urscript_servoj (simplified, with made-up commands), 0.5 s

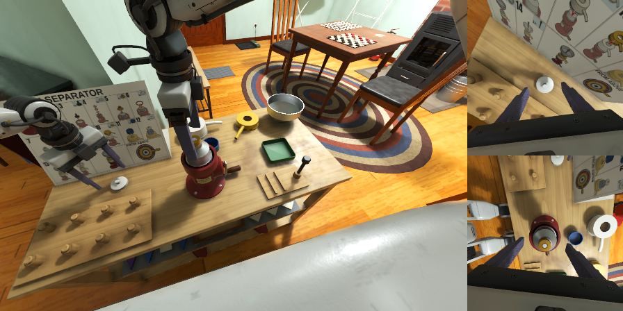R joints 129 2 -124 83 -45 70 161, 457 5 220, 0 0 -100, 98 -19 0, 110. L joints 96 47 -112 81 -83 73 -99, 529 321 56, 0 0 -100, 75 -66 0, 85. Torso joints 268. Base. Head -15 52. Camera 143 -20 520, 60 -16 -78, -26 -96 0
right: servoj([2.2442, 0.0406, -2.1694, 1.4460, -0.7795, 1.2212, 2.8125])
right: rq_move(35)
left: servoj([1.6802, 0.8237, -1.9612, 1.4146, -1.4475, 1.2766, -1.7308])
left: rq_move(86)
set_torso([0.268])
set_base([0.000, 0.000, 0.0000])
set_head([-0.2671, 0.9009])

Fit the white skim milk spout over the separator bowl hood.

right: servoj([2.2446, 0.0408, -2.1693, 1.4470, -0.7801, 1.2204, 2.8125])
right: rq_move(16)
